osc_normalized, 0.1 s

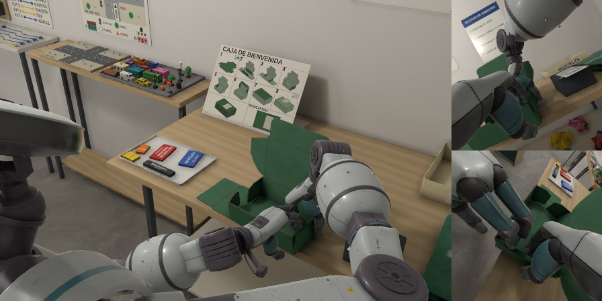R 828 -173 33, 3 -35 -93, 10 93 -35, 30, tips 21 33 153, 30 83 154, 6 84 155. L 726 -157 63, 59 -13 -80, -80 2 -60, 67, tips 21 -14 153, 30 -101 154, 6 -102 154. Base. Camera -97 -578 898, 68 51 -52, 60 -80 -1

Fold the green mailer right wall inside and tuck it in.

[-0.001, 0.001, -0.004, 0.045, -0.004, 0.000, 0.49, 0.000, 0.000, 0.000, 0.000, 0.000, 0.000, 0.000, 0.000, 0.000, -0.004, 0.000, 0.029, 0.000, 0.000, 0.000, 0.12, 0.000, 0.000, 0.000, 0.000, 0.000, 0.000, 0.000, 0.000, 0.000, 0.000, 0.000, 0.000]
